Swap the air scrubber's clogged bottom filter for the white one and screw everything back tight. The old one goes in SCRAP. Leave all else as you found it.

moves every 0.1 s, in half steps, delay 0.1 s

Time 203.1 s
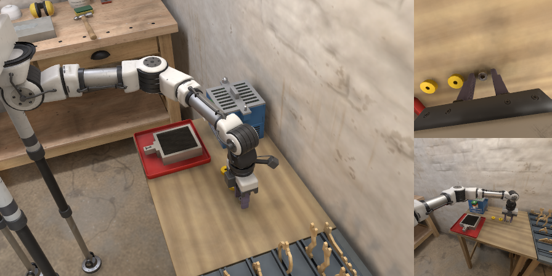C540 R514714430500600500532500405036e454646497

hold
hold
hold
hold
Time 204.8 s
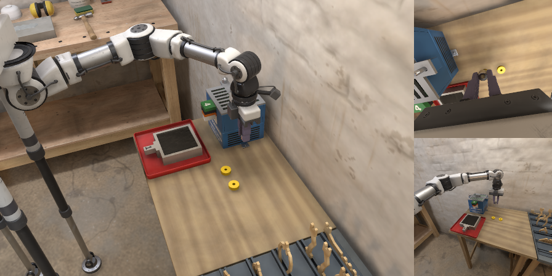C540 R519679468500600500532500405019e444627521

R512440588
R511454587e480474525
R508480567e485486519
R506504541
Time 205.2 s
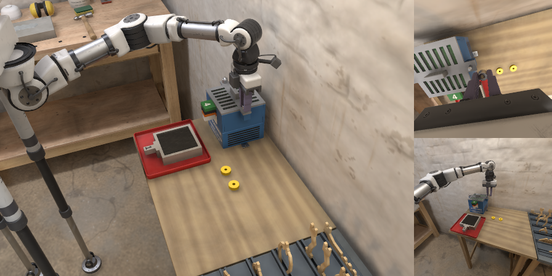C540 R521668486500600500532500405019e440623526

R504514518
R501510507
R500504500
R499502499
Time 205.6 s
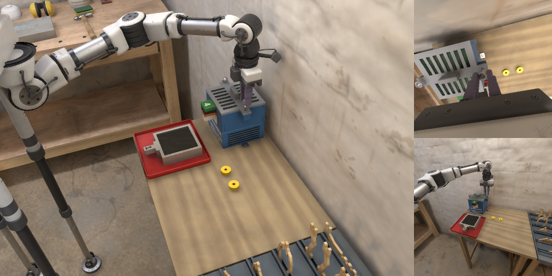C540 R522670490500600500532500405019e440624527

hold
hold
hold
R500502500
hold
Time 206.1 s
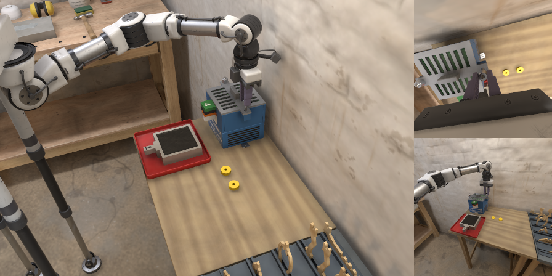C540 R521670490500600500532500405019e440624527

R501506499
R501508499
R500510500
R499510501
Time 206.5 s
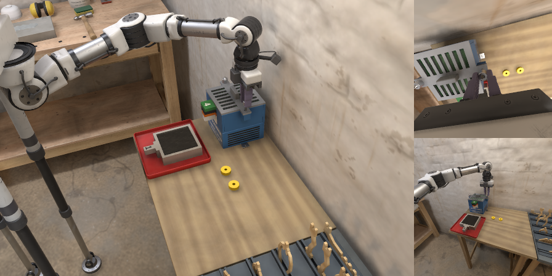C540 R522671489500600500532500405019e440625527

R499514501
R499518501
R500502500
hold
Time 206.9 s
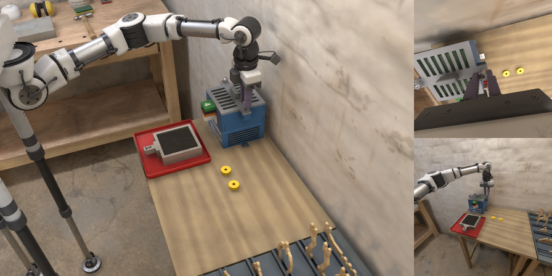C540 R522671490500600500532500405019e440625527

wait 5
R501502501
hold
hold
R500504503
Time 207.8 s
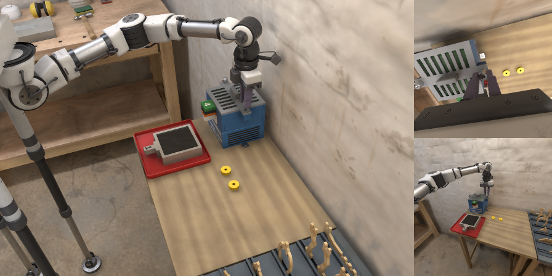C540 R522671490500600500532500405019e440625527

hold
R499504501
R499502499
R499500496
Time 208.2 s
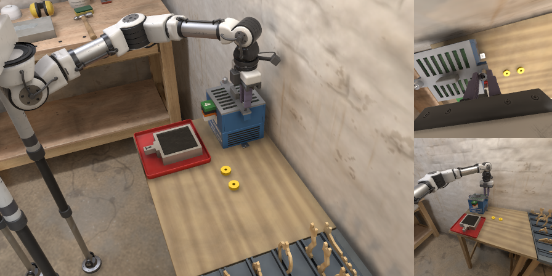C540 R521672490500600500532500405019e440625528

R502500496
R503502497
R504504499
R504506499
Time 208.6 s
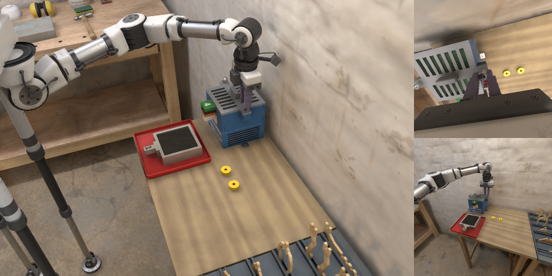C540 R521672490500600500532500405019e440626527

R504506502
R503504503
R501502504
R500502503
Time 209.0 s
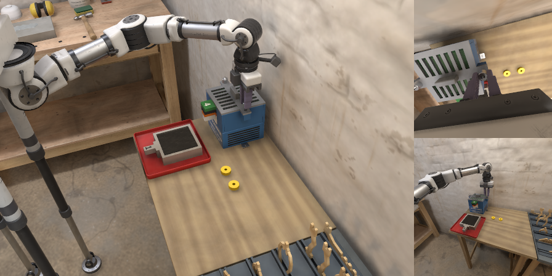C540 R521673490500600500532500405019e440626527

R497502500
R496502498
R499502496
R502504496
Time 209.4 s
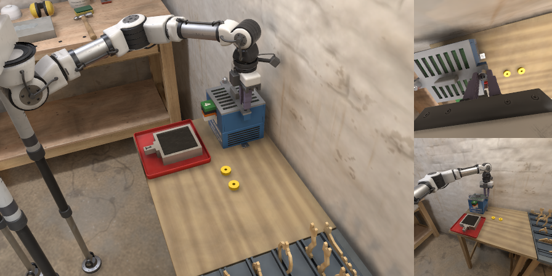C540 R521673490500600500532500405019e440626528

R501504499
R501504501
hold
hold
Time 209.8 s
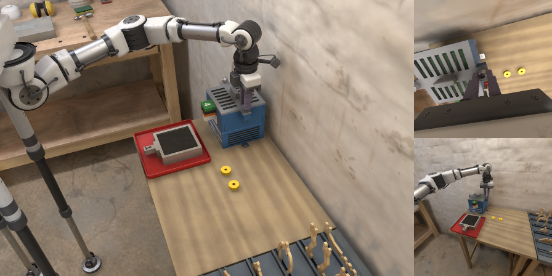C540 R521674490500600500532500405019e440627528

hold
R500502500
R500506500
R500508500
R500508500
R500510500
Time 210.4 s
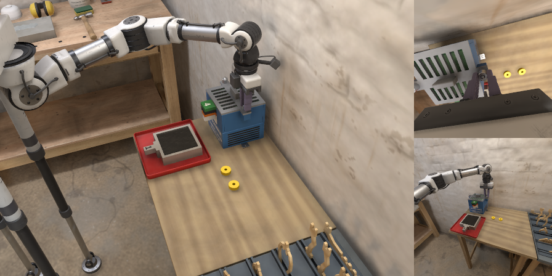C540 R521675490500600500532500405019e440627528

R500510500
hold
R500502500
hold
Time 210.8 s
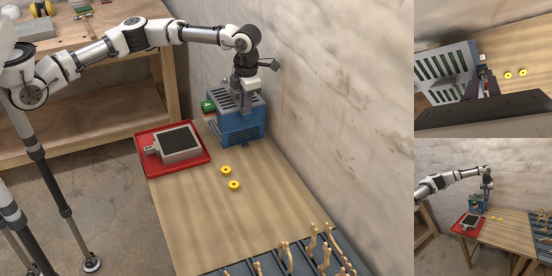C540 R521677490500600500532500405019e440628528

hold
R500502500500500500514
hold
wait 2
R500494500
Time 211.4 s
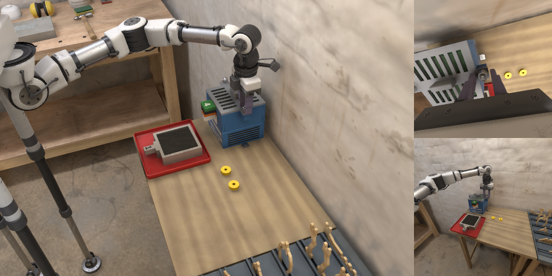C540 R521677490500600500532500405033e440628528

R500474500
R499456496
R496450484
R492464469500500500514e505478487
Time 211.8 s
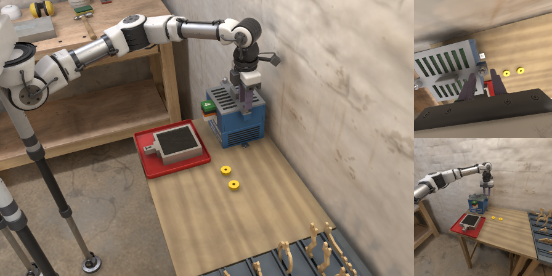C540 R521670488500600500532500405033e440625527

R486498445e507494487
R482534426e512512486
R479560420e512522486
R479570420
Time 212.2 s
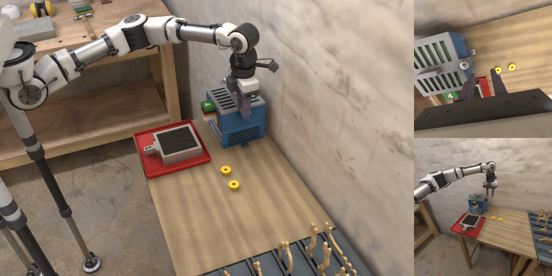C540 R517675474500600500532500405047e442626524

R479572423
R479574423
R480576425
R480574425e518534469
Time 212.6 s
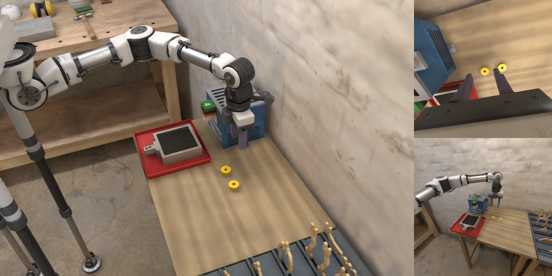C540 R513690458500600500532500405047e446634519

R482574426e516532468
R483570436e516530468
R488558456
R495542477
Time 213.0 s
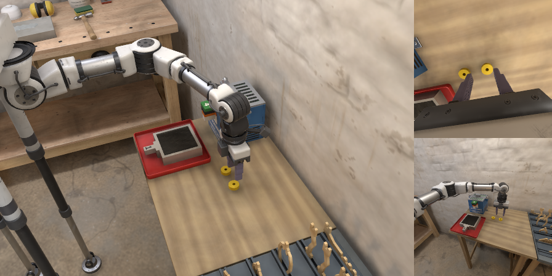C540 R509705445500600500532500405047e449641512

R499522490
R499512499
hold
hold
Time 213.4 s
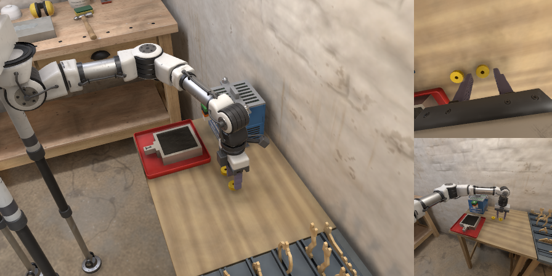C540 R509708444500600500532500405047e449643512

hold
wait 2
R500520500
R499538501
R499534501
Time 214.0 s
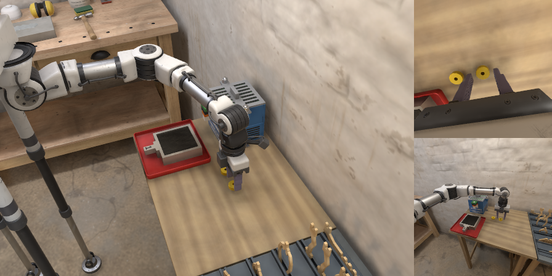C540 R509712444500600500532500405047e449645512

R500514500500500500473
hold
hold
hold
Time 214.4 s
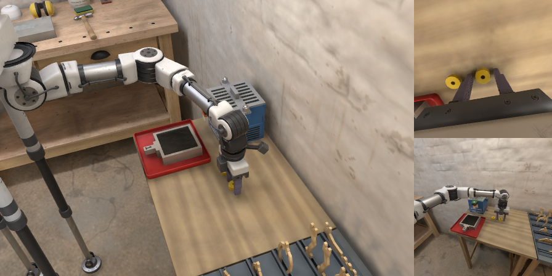C540 R509714444500600500532500405047e449646511

hold
hold
hold
hold
R501496501
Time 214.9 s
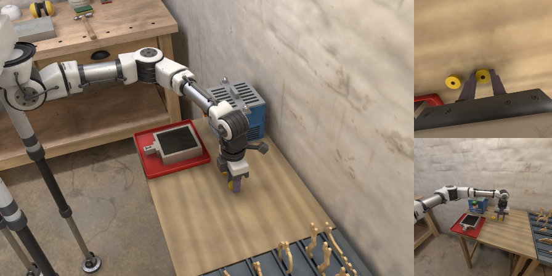C540 R509714444500600500532500405031e449646511

R500480508
R500458520500496500500e495476515
R500438544500474500500e486462535
R499426565500448500500e479458548
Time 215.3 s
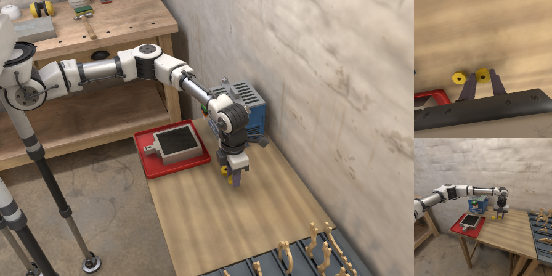C540 R509706448500600500539500408031e448641515

R498422579500432500500e473458553
R498418582500426500500e469458554
R498422582500426500500e469462549
R498422582500426500500e468456545
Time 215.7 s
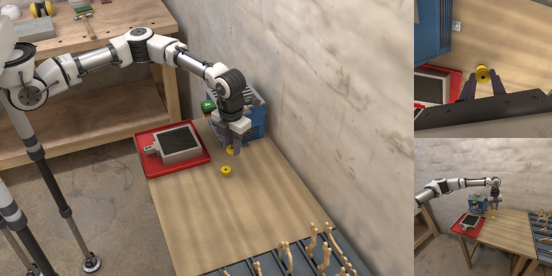C540 R509689466501600500580499440031e441633527

R498426585501426501500e468460539
R499426586501426501500e465456536
R498440593500426500500e462464539
R498454602500426500500e461474540
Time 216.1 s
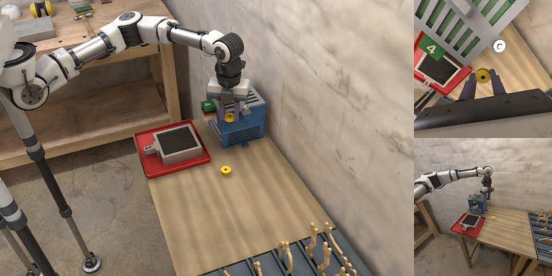C540 R508674484500600500600500490031e434624535

R498466607500424500500e458478540
R499474609500424500500e462486536
R499482612500426500500e462488533
R497488613500426500500e465490530
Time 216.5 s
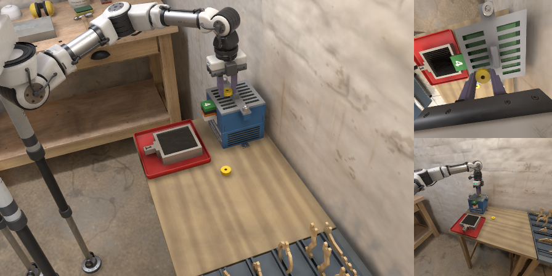C540 R508668507500600500590500544031e425621543

R497492613500428500500e467490526
R498494605500434500500
R498506579501456501500
R499518548501480501500
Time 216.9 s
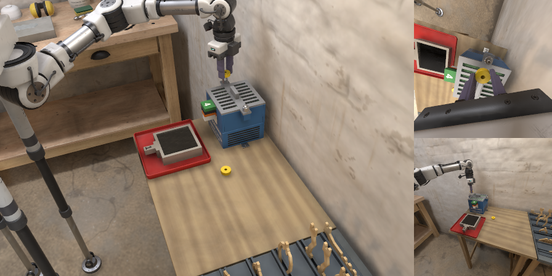C540 R508667529500600500561500579031e420620548

R501518521
R500510508
hold
hold
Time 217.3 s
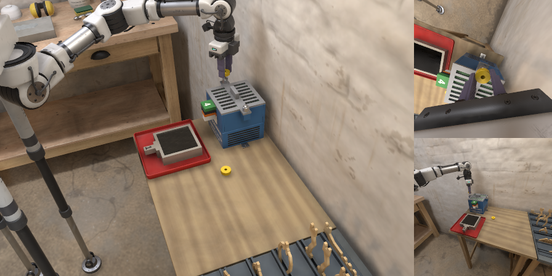C540 R508670532500600500559500581031e419622549

R501500499
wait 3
R499502499
R499506499
R499508499
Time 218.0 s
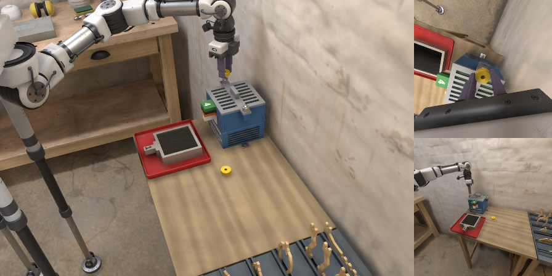C540 R508670531500600500559500581031e419622549

R499508499
R500508500
R500508500
R500500500
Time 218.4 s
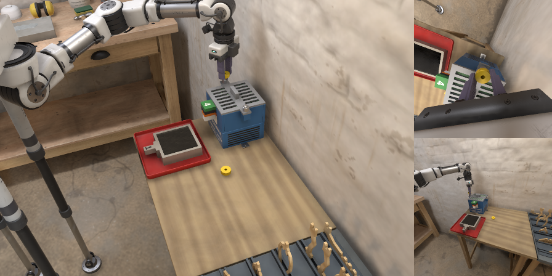C540 R508672531500600500559500581031e419623549

hold
hold
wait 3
R499500499500546500500
R499500499500592500500e501508501
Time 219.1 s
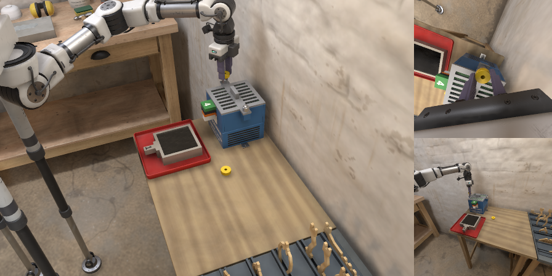C540 R508672531500600500562500579031e419623549

R500500500499612501500
R500500500500614500500e503508500
R500500500500614500500
R500500500499612501500e500506500
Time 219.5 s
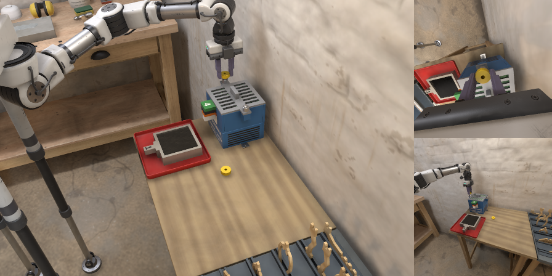C540 R508672531500600500600500510031e419625549

R500500500500612500500
R500500500500614500500e499508501
R500500500499614501500
R500502500500612500500e500502500
